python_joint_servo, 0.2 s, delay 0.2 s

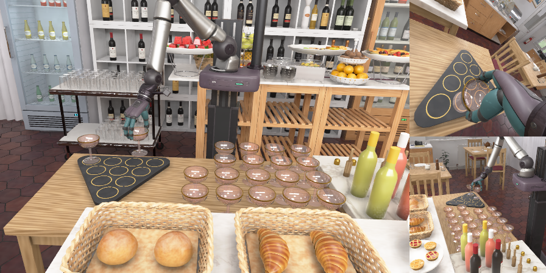R joints 59 52 15 112 -18 -17 -9, 429 -301 153, 0 1 -100, 91 -41 0, 76, tips 15 2 124, 24 94 125, 6 92 125, -10 43 56, -22 42 51. Torso joints 817. Base. Camera 1530 151 639, -91 -14 -39, -17 98 4
arm.servo_j([1.027, 0.904, 0.259, 1.962, -0.318, -0.297, -0.164])
arm.gripper.move(0.076)
arm.move_thumb(0.015, 0.002, 0.124)
arm.move_index(0.024, 0.094, 0.125)
arm.move_middle(0.006, 0.092, 0.125)
arm.move_ring(-0.010, 0.043, 0.056)
arm.move_little(-0.022, 0.042, 0.051)
torso.move(0.817)
base.move(0.000, 0.000, 0.000)

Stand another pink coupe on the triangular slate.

arm.servo_j([1.179, 1.038, 0.359, 1.659, -0.432, -0.089, -0.150])
arm.gripper.move(0.061)
arm.move_thumb(0.015, 0.023, 0.124)
arm.move_index(0.023, 0.083, 0.126)
arm.move_middle(0.006, 0.080, 0.124)
arm.move_ring(-0.010, 0.044, 0.055)
arm.move_little(-0.021, 0.042, 0.051)
